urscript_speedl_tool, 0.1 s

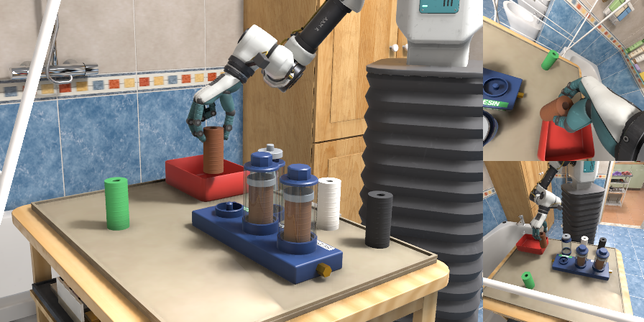R -64 269 1263, 0 100 -1, -96 0 -27, 36, tips 15 20 124, 23 71 126, 6 71 125, -10 42 56, -22 42 51. Base. Camera 1244, 0 25 97, 100 0 0

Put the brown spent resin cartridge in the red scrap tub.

speedl(in_tool([-0.162, 0.006, 0.011, 0.03, -0.06, 0.70]), a=5)
rq_move(198)
set_thumb([0.000, 0.000, 0.000])
set_index([0.000, 0.000, 0.000])
set_middle([0.000, 0.000, 0.000])
set_ring([0.000, 0.000, 0.000])
set_little([0.000, 0.000, 0.000])
set_base([0.000, 0.000, 0.00])
